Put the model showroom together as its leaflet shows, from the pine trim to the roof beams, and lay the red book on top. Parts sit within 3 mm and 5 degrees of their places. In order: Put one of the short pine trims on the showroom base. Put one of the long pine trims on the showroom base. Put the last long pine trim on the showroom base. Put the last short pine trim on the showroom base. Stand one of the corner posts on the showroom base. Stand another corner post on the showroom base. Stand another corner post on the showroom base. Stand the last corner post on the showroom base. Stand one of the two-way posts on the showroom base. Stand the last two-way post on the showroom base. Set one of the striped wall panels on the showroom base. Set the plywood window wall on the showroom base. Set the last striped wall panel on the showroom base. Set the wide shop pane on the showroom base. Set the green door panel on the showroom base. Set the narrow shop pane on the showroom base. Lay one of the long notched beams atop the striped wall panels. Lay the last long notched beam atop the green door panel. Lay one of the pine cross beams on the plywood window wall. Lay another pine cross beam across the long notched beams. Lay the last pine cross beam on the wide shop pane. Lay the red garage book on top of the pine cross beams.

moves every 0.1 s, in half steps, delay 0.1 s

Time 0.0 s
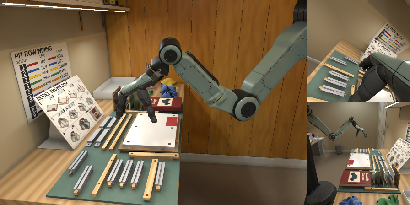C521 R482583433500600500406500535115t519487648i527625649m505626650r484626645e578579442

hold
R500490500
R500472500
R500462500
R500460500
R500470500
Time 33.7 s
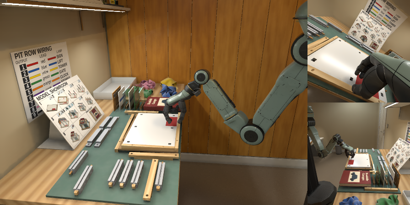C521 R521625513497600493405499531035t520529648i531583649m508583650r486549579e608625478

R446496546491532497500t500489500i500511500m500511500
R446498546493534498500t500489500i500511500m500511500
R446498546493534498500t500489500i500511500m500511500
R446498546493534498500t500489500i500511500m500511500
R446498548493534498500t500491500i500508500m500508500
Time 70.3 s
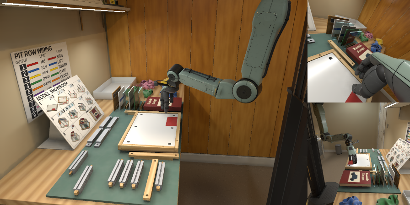C521 R513623546497600494483505598028t520533649i531580650m508579649r486548579e594573471

R487496466493468481500
R485494466495468481500
R487494466495468481500
R487496466493468483500
R487496466493468483500
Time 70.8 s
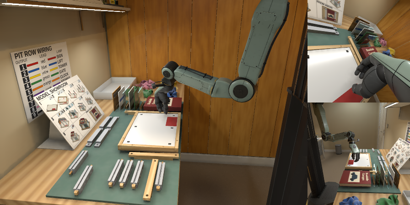C521 R510622536518598492455515588028t520533649i531580650m508579649r486548580e590572472

R487496466495468483500
R487496466495468483500
R488498463493468483500
R486496464494468485500
R487496466494468485500
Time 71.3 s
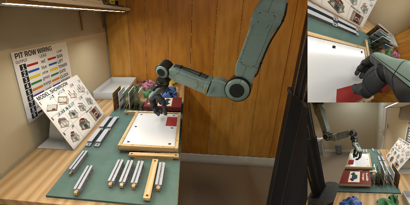C521 R507621526536593496434528570028t520533649i531580650m508579649r486548580e586571473

R489496465494466485500
R488496463494466485500
R488496463494468485500
R489496465494468487500
R489498465494466487500
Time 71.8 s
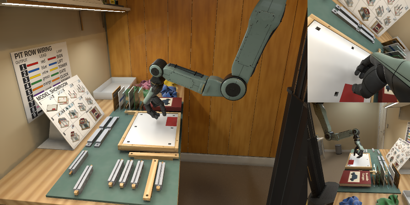C521 R505620517549587505421542544028t520533649i531580650m508579649r486548580e581570473

R488498463494466487500
R488498463494466487500
R490498463494466487500
R490500463494466487500
R490500463494466489500
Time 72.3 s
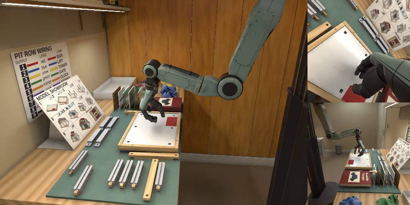C521 R502619507556581519417554514028t520533649i531580650m508579649r486548580e576569472

R491500465492468489500
R491500465492468489500
R491500465492466489500
R490502463492466489500
R491500465494466489500
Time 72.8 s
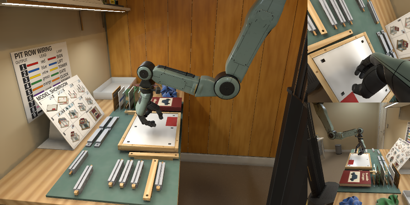C521 R499619498556576533424563484028t520533649i531580650m508579649r486548580e572568471

R493500465492466489500
R493500465492466489500
R493500465493466491500
R493500465493466491500
R493500465491466491500
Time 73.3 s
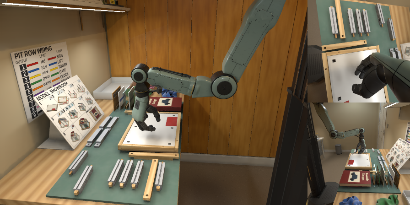C521 R497619489550573546440568457028t520533649i531580650m508579649r486548580e568566468

R493500465491466491500
R493500465491466491500
R493500465491464491500
R493500467491464491500
R495500466491466491500
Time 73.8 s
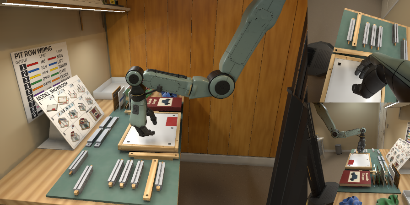C521 R495619479538574555465567434028t520533649i531580650m508579649r486548580e564565466

R495500466491466491500
R493500467491466493500
R493500467491466493500
R496502474491474493500
hold
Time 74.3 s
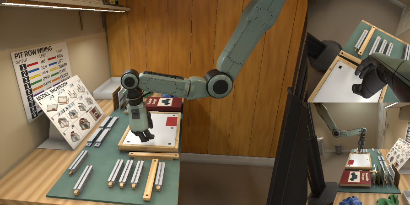C521 R493619471526576559493563422028t520533649i531580650m508579649r486548580e561563463

R500500498
hold
hold
R496500486495484497500
R494502473491470495500
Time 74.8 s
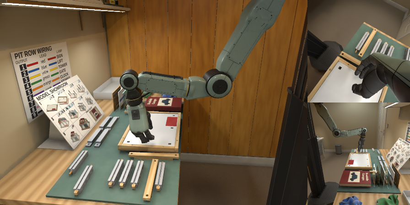C521 R492619469524577559498561421028t520533649i531580650m508579649r486548580e560563462

R493504467489466494500
R495504466489466494500
R495504468489466494500
R493502469489466494500
R493502469489466494500
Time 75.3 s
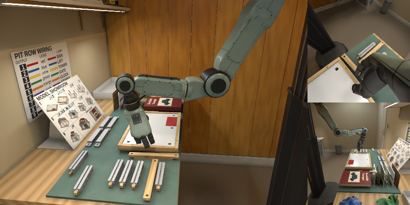C521 R490621460509582556528552419028t520533649i531580650m508579649r486548580e556561459

R493504469487466494500
R493504469487466494500
R493502471487466494500
R493502469485466494500
R494504471485466494500
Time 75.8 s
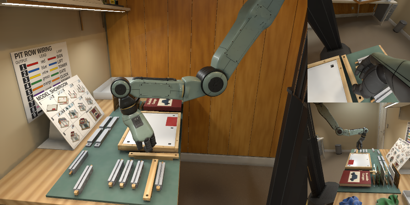C521 R487622451497588546557540428028t520533649i531580650m508579649r486548580e552559456

R494502471487466494500
R493502469487466494500
R491504469485468494500
R492504471485468494500
R492504471485468494500
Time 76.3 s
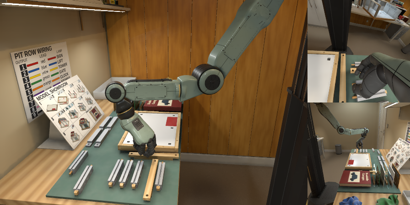C521 R485623442489594532579527446028t520533649i531580650m508579649r486548580e548555452

R492502471483468495500
R492502471483466495500
R492504473483466495500
R492504471483468495500
R492506473485470494500
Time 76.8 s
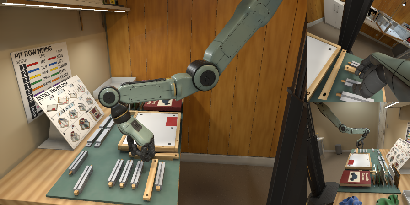C521 R483624433488598513594516470028t520533649i531580650m508579649r486548580e542550449

R492510477487474494500
R493514481489480496500
R496516488491488497500
R497516496496494499500
R500510500
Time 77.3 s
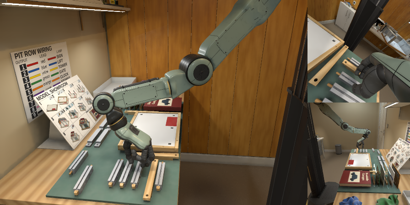C521 R481629428490600502598510485028t520533649i531580650m508579649r486548580e536545446

hold
hold
R502506500
R502514502
R502518502
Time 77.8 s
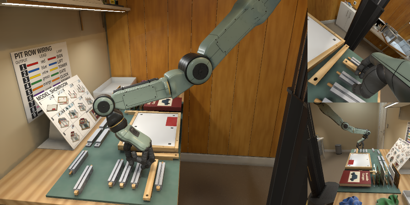C521 R482630428490600502598510485028t520533649i531580650m508579649r486548580e535544446

R500520502
R500522502
R500520500
R500516500
R500512500
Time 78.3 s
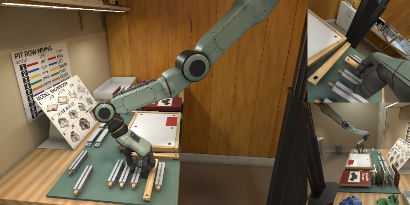C521 R482636428490600502598510485028t520533649i531580650m508579649r486548580e532541445

R500508500
Rm500501501
hold
R500502500500500502500t500501500i500498500m500500501
Rt500504500i500495500m500496500
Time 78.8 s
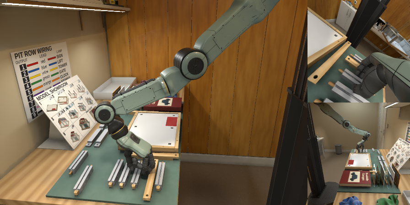C521 R482636428490600502598510485027t520533648i531579650m508579650r486548580e532540445

Ri500495500m500495500
Rt500504500i500495500m500495500
Rt500504499i499498499m500498499
R500492500t501515496i499494498m499495497r500500497
R500482500t502525491i498489496m499490495r500500496
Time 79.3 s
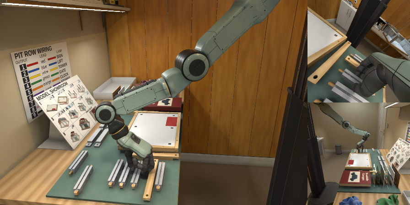C521 R482636428490599502598511485020t520536649i531575650m508575650r486549579e533542446

R500470500t503527491i498487496m499488495
R500462500t503526491i498486496m499487495r500500497
R502466502r500500497
R502472502i498486495r500500497
R500484500r500501497
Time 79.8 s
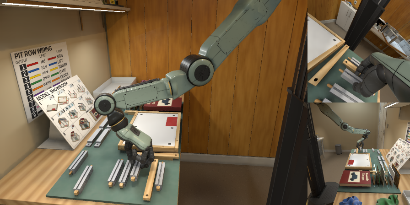C521 R482627429489599502598511485018t519538648i531575650m508575649r486549573e538547447

Rr500501497
hold
Rr500501497
hold
hold
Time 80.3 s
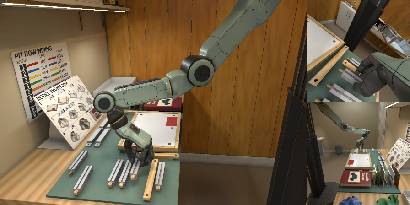C521 R482627428490599502598511485018t519537648i531575650m508575649r486550569e538546447

R498496502498506498500r500502499
R496494503498514498500
R495490507497524496500
R493486509497530494500
R493482509495534493500
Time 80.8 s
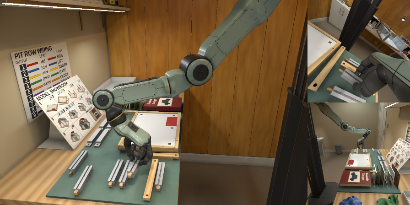C521 R481625430493600502595507469018t519537648i531575650m508575649r486552568e536546450

R494482511495536493500
R494482513497536492500
R496484515497536490500
R496484515495536491500
R496484515494536489500
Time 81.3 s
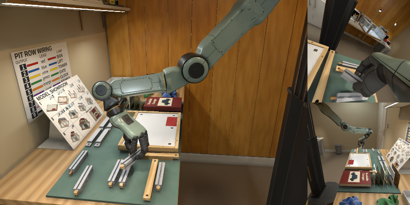C521 R480620433501600499579498438018t519537648i531575650m508575649r486552568e535546457

R498486516494536489500
R501486518494534487500
R501486520494534487500
R501486520496534486500
R503488520496534484500
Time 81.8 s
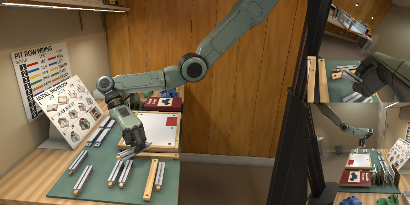C521 R480616438512599492553487416018t519537648i531575650m508575649r486552568e537547464

R503488520494532485500
R503490522493532483500
R506490523493532483500
R508490523493532483500
R508492525491532483500
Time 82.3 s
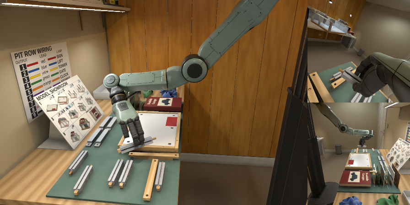C521 R482612443524595481521475405018t519537648i531575650m508575649r486552568e540550471

R508492525491532481500
R510492525491530479500
R510492525491530481500
R512494524491530481500
R514496524491530479500
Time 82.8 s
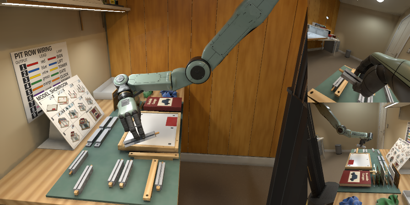C521 R485610449533587464487467407018t519537648i531575650m508575649r486552568e546554478

R514494526489528479500
R516496526489528479500
R516496526489528479500
R518498526488528477500
R518498526486528478500t502525491
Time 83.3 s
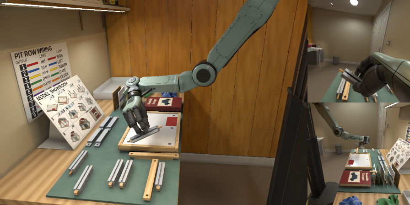C521 R489608456537575446455463419018t519537648i531575650m508575649r486552568e555558483

R520500523486528478500
R520500523486526478500
R522500525485526480500
R524500525485526480500
R524502523485526478500
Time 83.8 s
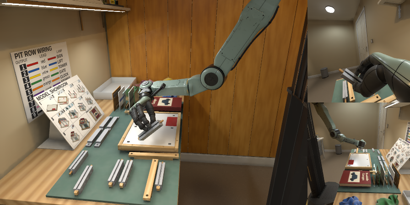C521 R495607462534559427429465439018t519537648i531575650m508575649r486552568e566563485

R525504520483526478500
R525504520483524478500
R525504520483524478500
R527504520481524479500
R529504518479524479500
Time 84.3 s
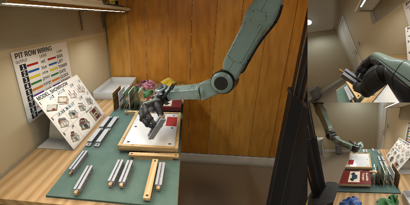C521 R501607467525538411410474464018t519537648i531575650m508575649r486552568e578568483

R529504518479524481500
R531506516481524481500
R530506514479524481500
R530506514477522481500
R532506511479522481500
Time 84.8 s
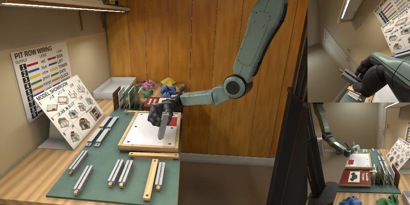C521 R509608471508516402401487490018t519537648i531575650m508575649r486552568e590571478

R530508510479522483500
R527514506479518485500
R521518505484514488500
R510512502
R502504500498502498500
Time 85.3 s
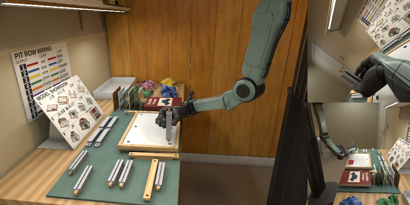C521 R514610473494501400400499506018t519537648i531575650m508575649r486552568e597573472

hold
R500500500
hold
R502508500
R502514500498502498500
R502510502
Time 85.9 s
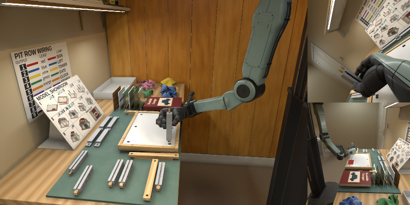C521 R515612473493500400400500507018t519537648i531575650m508575649r486552568e597573473

hold
R500500500
hold
hold
R500502502500502500500
R502506502500504500500
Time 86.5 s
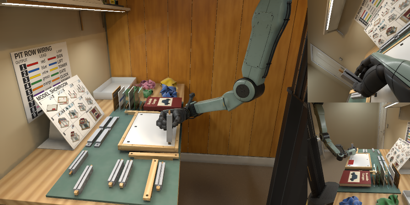C521 R515612473492500400400500508018t519537648i531575650m508575649r486552568e597573473

R502508502
R502506500
R500506500
R500506500
R500506500
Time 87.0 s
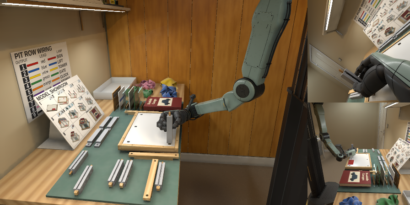C521 R515614474491500400400500509018t519537648i531575650m508575649r486552568e597573473

R500506500
hold
hold
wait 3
R500506500
R500510500t502519494i499490497m500490496
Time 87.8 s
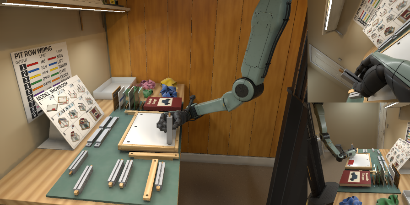C521 R515615474491500400400500509018t519537648i531575650m508575649r486552568e596573474

Rt501507498i499496499m500497499
Rt500499500i500501500m500501500
hold
Ri500501500m500501500
Rt500500499i500501500m500501500
Rt500498500i500503500m500503500
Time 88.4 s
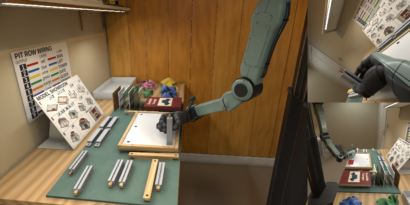C521 R515616474491500400400500509023t519535648i531577650m508577650r486552568e596573474

Rt500493500i500507500m500507500r500498503
Rm500506500r500497507
Rr500497508
Rt501499500r500499507
Rr500499505
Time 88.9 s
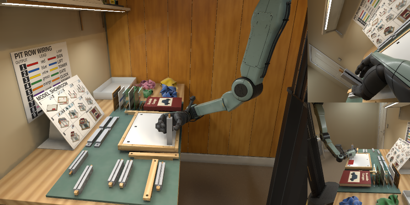C521 R515616474491500400400500509036t519529648i531584650m508584650r486549575e596573474

R500500502
R502496510r500500502
R503490520
R502476528502500500500
R501458530i500498500m500498500
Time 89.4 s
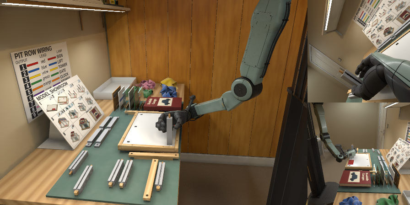C521 R515615477491500400400500509036t519529648i531584650m508584650r486549580e596572475

R497438519502500500500t500504501i500496500m500496500
R492422503504500499500t500505499i500497499m500497499r500500499
R486418490506498497500t500501500i500498500m500498500r500499500
R479424481510498497500t500501500r500500501
R463446467517498493500t501508499i500496499m500496499r500500499
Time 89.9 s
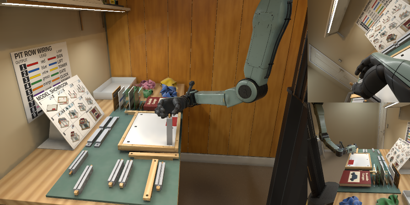C521 R513596479491505401400502509029t520532648i531580650m508580650r486548579e600573469

R449468455525498490500t500499500i500499500m500499500r500501500
R440484449529498490500t500499500m500501500
R435492445531498489500i500502501r500500501
R434494441533498489500
R434494441533498489500
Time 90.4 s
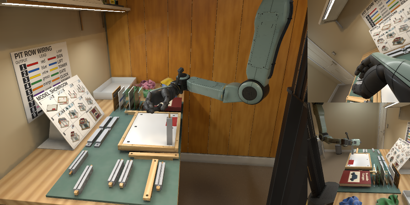C521 R498590466496532405401509507028t520533648i531580650m508580650r486549580e599573468

R432494442533498489500
R432496442535498489500
R435502443535498491500
R437510443533500491500
R442530448529500492500
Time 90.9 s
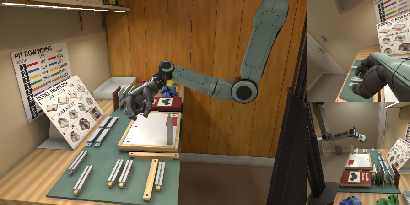C521 R480591450504560420402517508028t520533648i531580650m508580650r486549580e587572469

R446552452527498492500
R451570457525498492500
R453582459523498492500
R458586462523500492500
R460586464523500494500
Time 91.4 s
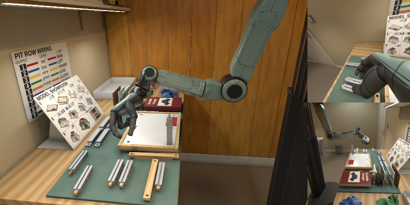C521 R467609438511576436403524511028t520533648i531580650m508580650r486549580e574569466

R467580467519500495500
R474572474516500496500
R483554484510500498500
R493536493
R500520498
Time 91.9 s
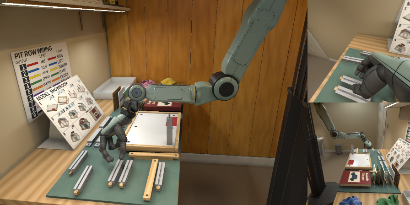C521 R459627432515583447404526513028t520533648i531580650m508580650r486549580e566566463

R502506500502500500500
hold
hold
R498508502
R497514505
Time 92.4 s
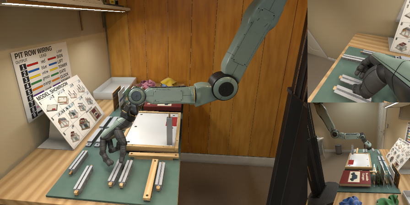C521 R460629432515584448404526513028t520533648i531580650m508580650r486549580e566566463

R497520505
R498522502
R500522500
R500520500
R502520500
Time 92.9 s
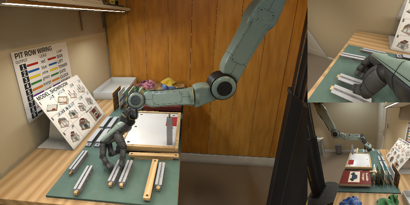C521 R459634433516584447404526513028t520533648i531580650m508580650r486549580e565565463

R500514500
R500508500
R500502500
hold
Rt500501501i500498500m500499501
